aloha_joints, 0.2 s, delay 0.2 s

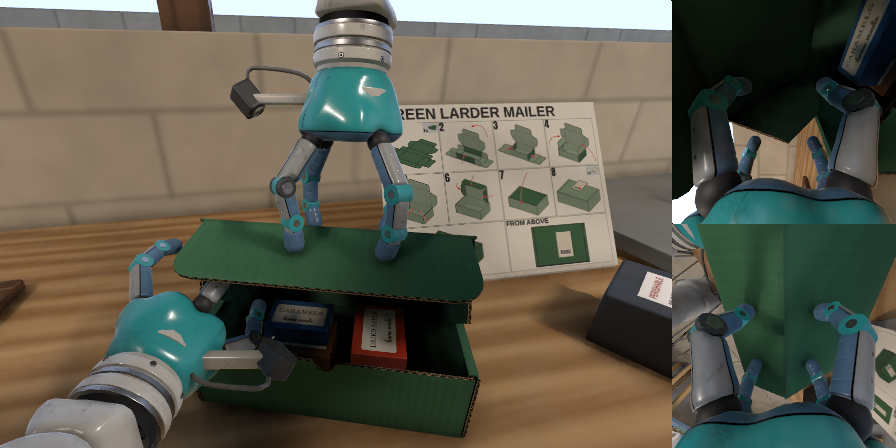R joints 85 13 -67 71 92 -96 122, 423 36 951, -19 1 -98, 67 -73 -13, 85, tips 0 -49 123, 49 0 123, 0 49 123, -49 0 123. L joints 26 37 -76 119 -57 -87 142, 428 169 883, 100 7 -3, 3 -75 -66, 90, tips 0 52 123, 52 0 123, 0 -52 123, -52 0 123. Torso joints 451. Base. Head 7 25. Camera 168 12 1077, 90 12 -42, 13 -99 0
[0.451, 0.641, -1.330, 2.069, -0.991, -1.525, 2.478, 0.71, 0.000, 0.052, 0.123, 0.052, 0.000, 0.123, 0.000, -0.052, 0.123, -0.052, 0.000, 0.123, 1.485, 0.225, -1.175, 1.248, 1.603, -1.670, 2.121, 0.67, 0.000, -0.049, 0.123, 0.049, 0.000, 0.123, 0.000, 0.049, 0.123, -0.049, 0.000, 0.123, 0.451, 0.000, 0.000, 0.000, 0.128, 0.437]

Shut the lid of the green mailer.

[0.392, 0.679, -1.377, 2.160, -1.054, -1.552, 2.452, 0.72, 0.000, 0.053, 0.123, 0.052, 0.000, 0.123, 0.000, -0.052, 0.123, -0.053, 0.000, 0.123, 1.486, 0.225, -1.174, 1.248, 1.603, -1.670, 2.121, 0.67, 0.000, -0.049, 0.123, 0.049, 0.000, 0.123, 0.000, 0.049, 0.123, -0.049, 0.000, 0.123, 0.451, 0.000, 0.000, 0.000, 0.128, 0.439]
